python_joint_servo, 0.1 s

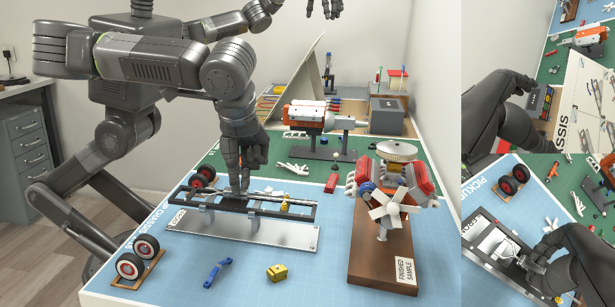R joints 128 68 -124 70 -55 85 80, 490 -496 867, 10 -25 -96, -7 96 -25, 13, tips 16 32 124, 23 61 125, 6 60 125, -10 43 56, -22 42 51. L joints 111 45 -54 76 98 -99 -14, 548 252 1116, 0 0 -100, -62 78 0, 96, tips 15 12 123, 21 -106 124, 4 -106 125, -13 -107 122, -28 -104 102. Torso joints 174. Base. Camera 663 -1088 1181, -28 88 -38, 96 29 -2
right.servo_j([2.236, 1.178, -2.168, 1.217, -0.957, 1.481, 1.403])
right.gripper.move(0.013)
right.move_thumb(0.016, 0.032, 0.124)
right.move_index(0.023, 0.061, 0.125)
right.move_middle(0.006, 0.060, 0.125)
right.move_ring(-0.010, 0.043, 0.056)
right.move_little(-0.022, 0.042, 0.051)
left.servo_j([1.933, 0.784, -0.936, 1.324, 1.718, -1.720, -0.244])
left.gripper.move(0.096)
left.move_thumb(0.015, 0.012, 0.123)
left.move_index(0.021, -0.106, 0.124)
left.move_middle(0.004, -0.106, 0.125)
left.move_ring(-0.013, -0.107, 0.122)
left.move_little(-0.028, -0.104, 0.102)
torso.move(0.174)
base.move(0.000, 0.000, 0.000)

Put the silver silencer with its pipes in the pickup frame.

right.servo_j([2.229, 1.180, -2.168, 1.218, -0.957, 1.474, 1.401])
right.gripper.move(0.000)
right.move_thumb(0.017, 0.049, 0.118)
right.move_index(0.022, 0.052, 0.122)
right.move_middle(0.006, 0.052, 0.122)
right.move_ring(-0.011, 0.042, 0.056)
